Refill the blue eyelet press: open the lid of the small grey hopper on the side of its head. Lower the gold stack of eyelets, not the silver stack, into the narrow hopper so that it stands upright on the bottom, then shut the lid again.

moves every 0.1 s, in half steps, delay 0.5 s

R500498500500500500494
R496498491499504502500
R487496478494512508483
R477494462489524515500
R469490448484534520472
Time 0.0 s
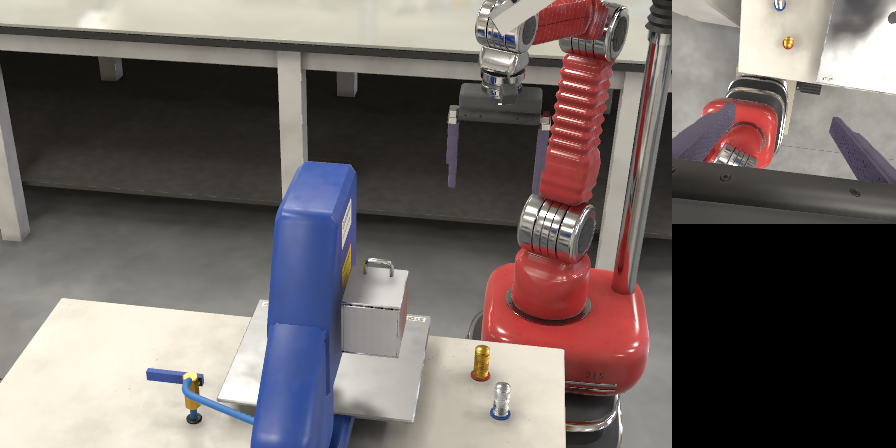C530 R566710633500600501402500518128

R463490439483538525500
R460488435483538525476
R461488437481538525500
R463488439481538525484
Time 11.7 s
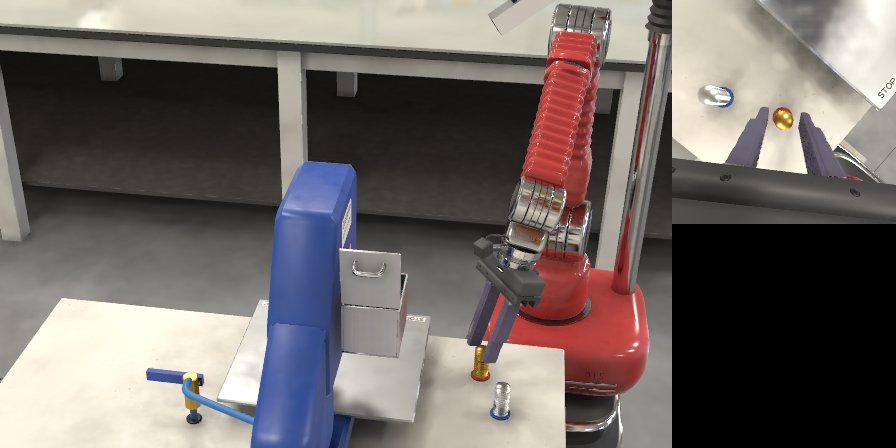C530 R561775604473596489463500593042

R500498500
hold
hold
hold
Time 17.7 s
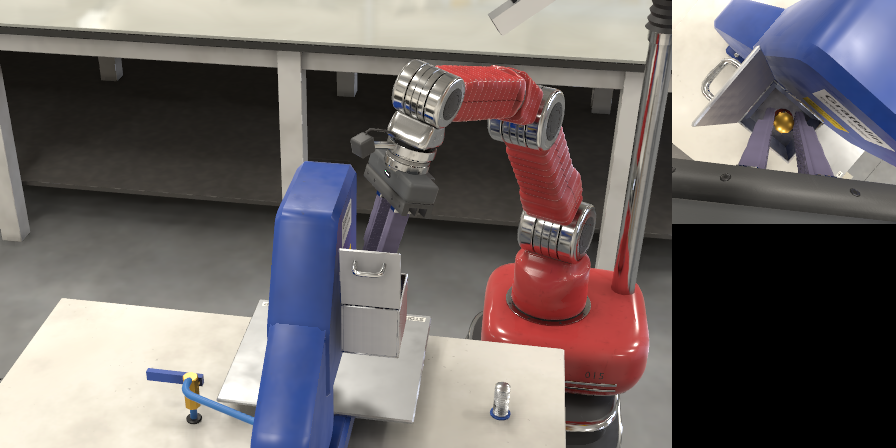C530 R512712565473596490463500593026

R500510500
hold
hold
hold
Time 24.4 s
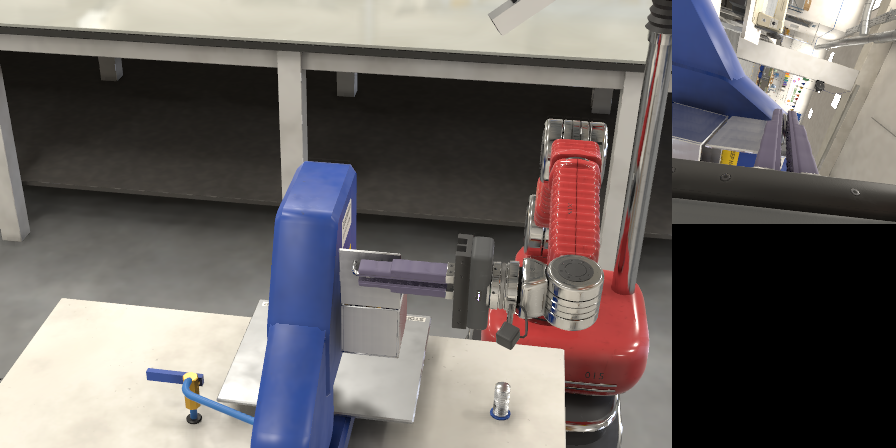C530 R508696545402500518498401486007

R506496535454500507500
R506500534456500506500
R506502534457500508500
R506504534457500508500
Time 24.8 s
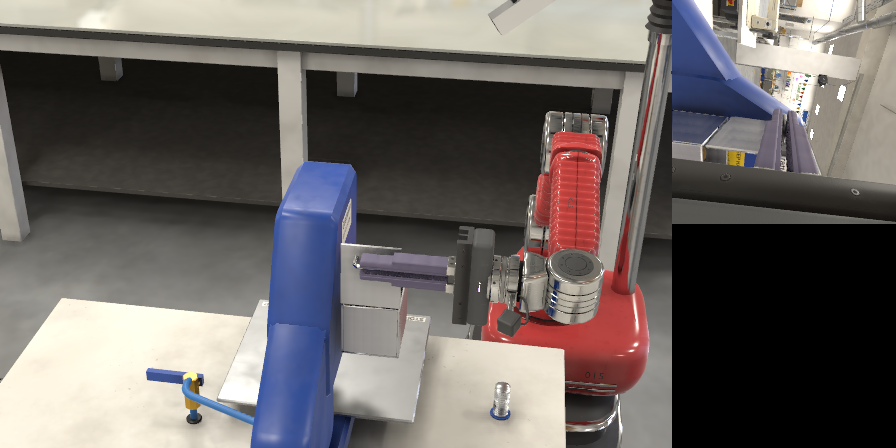C530 R508695549402500518501400504007

R505508532457500508500
R505510530457500508500
R505512530459500508500
R504514528459500508500
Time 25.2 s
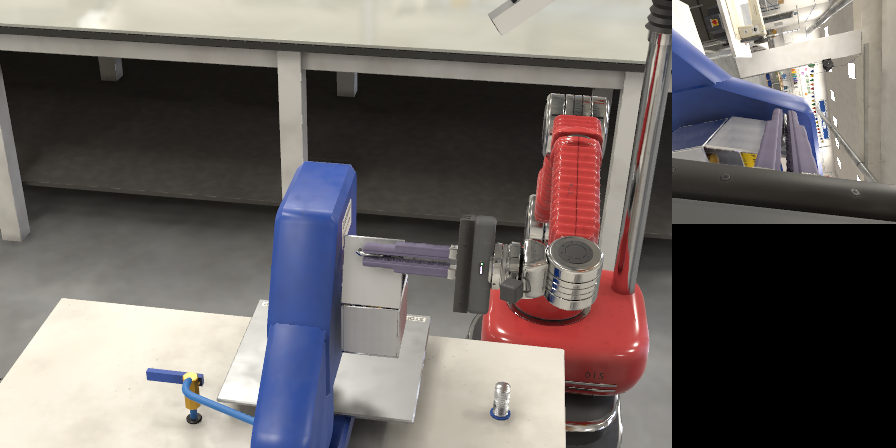C530 R510695556402500518507407536007

R504516526459500508500
R504518524457500508500
R504520524457500508500
R503522522459500508500
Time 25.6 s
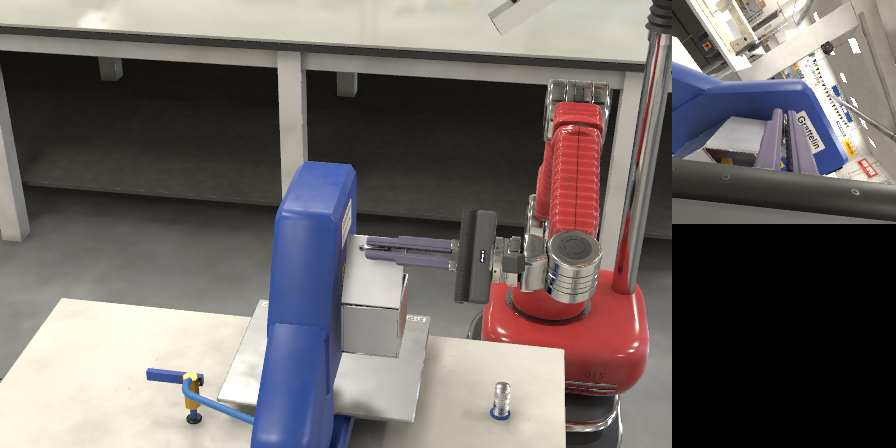C530 R511696562402500518512424564007

R505522519459500508500
R504524516458500506500
R503524514459500508500
R503522512466502506500
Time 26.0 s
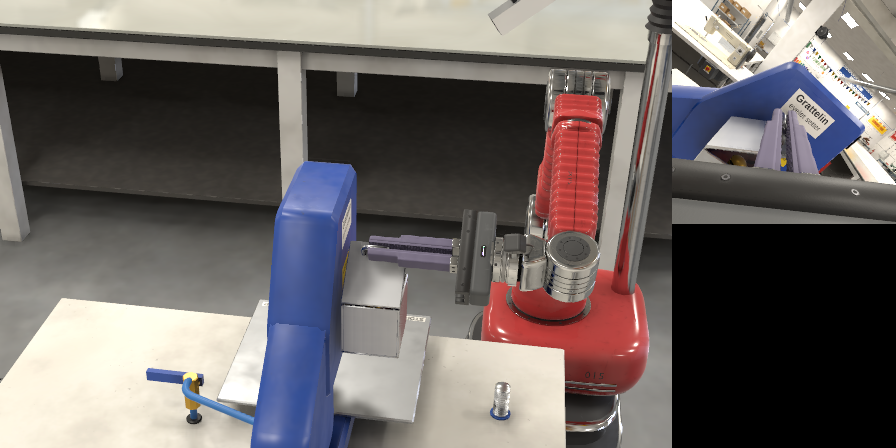C530 R512700568402500518515448584007

R502516508474500504500
R501510504484500502500
R500504502490500500500
R500502502494500499500
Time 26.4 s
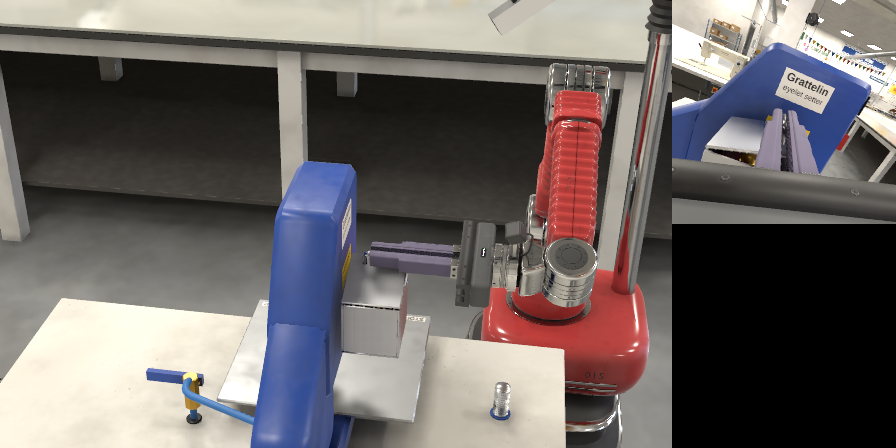C530 R513705572402500518517478596007

R500502502494500499521
hold
hold
hold
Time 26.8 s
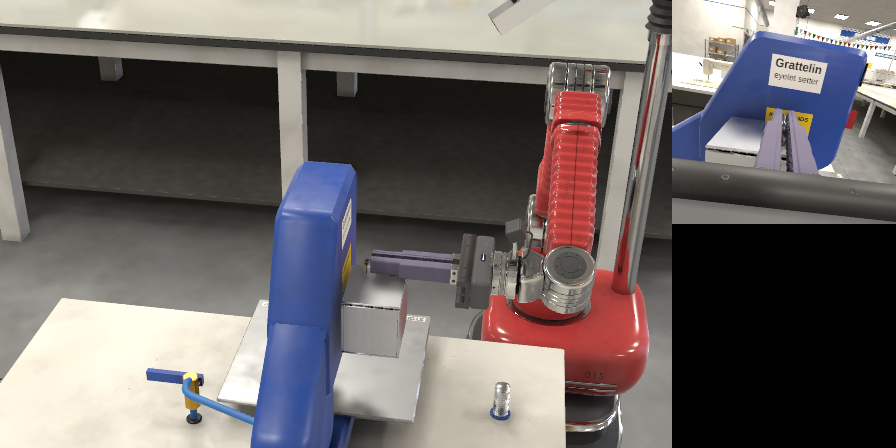C530 R513709573402500518518498598007

hold
hold
hold
hold
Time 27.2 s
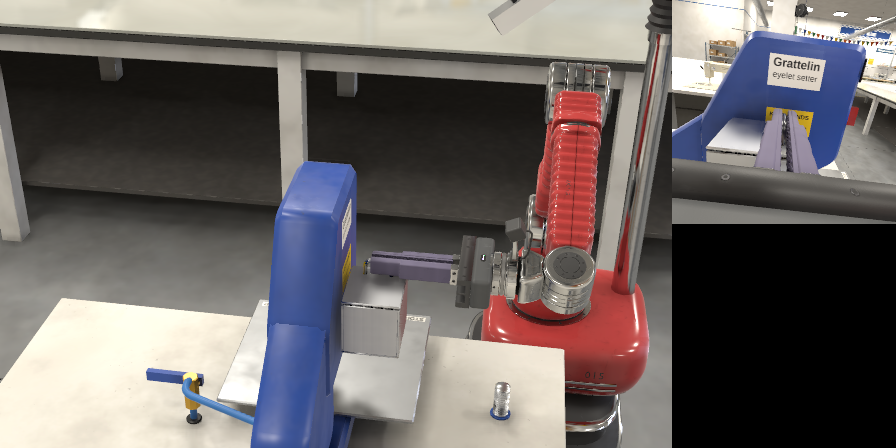C530 R513710573402500517517502598007

hold
hold
R510494500499500488500
R524488496496500472506
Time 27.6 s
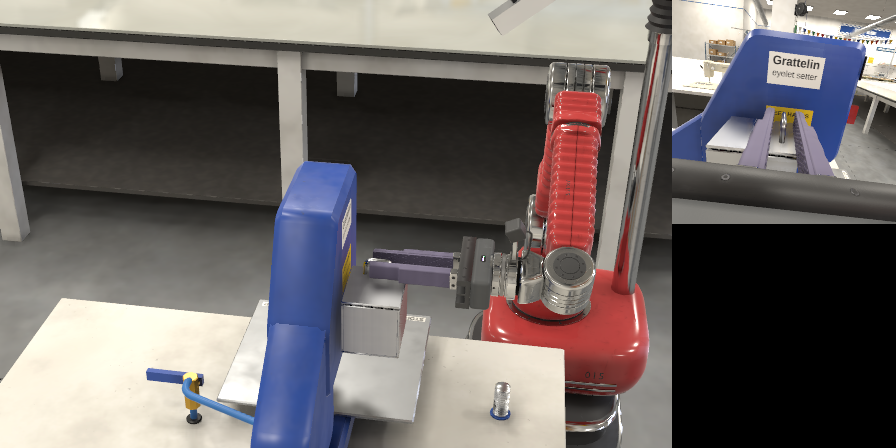C530 R513710574402500517517502598028

R534476494492500459500
R539472493493500452512
R541468492494498450500
R543464492492498450520
R546452495493498461500
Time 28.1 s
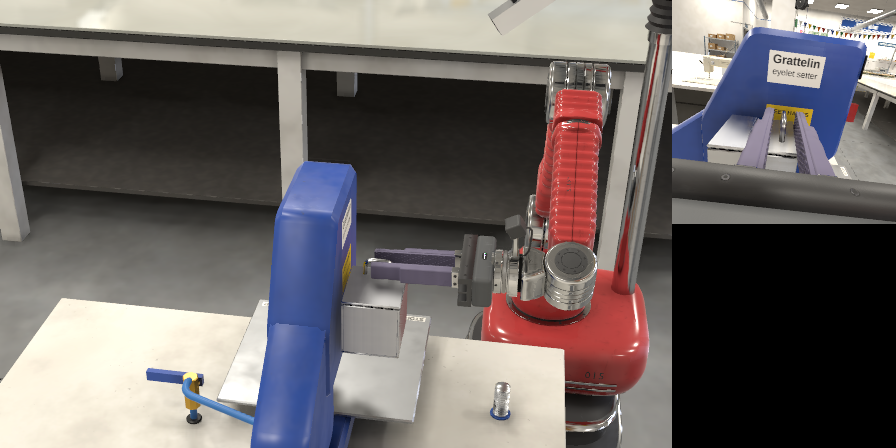C530 R514710573402506518518502598028

R550446496496500472506
R545450500499500486500
R535460502
R522474505
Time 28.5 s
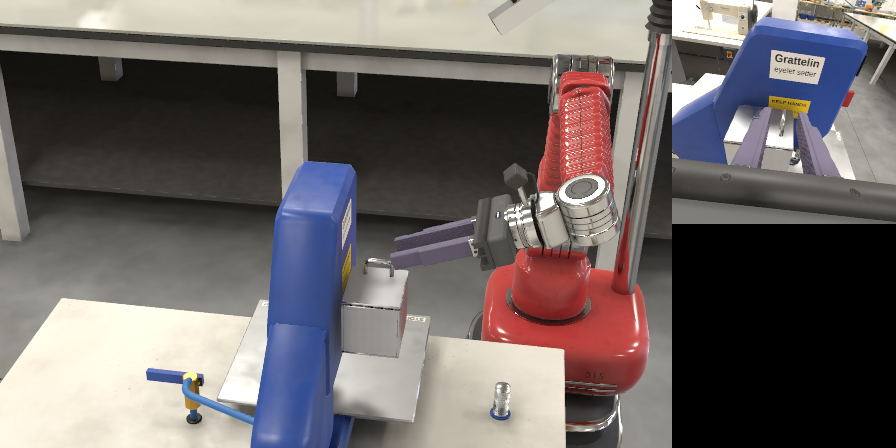C530 R523704572409539516518500598039

hold
hold
hold
hold
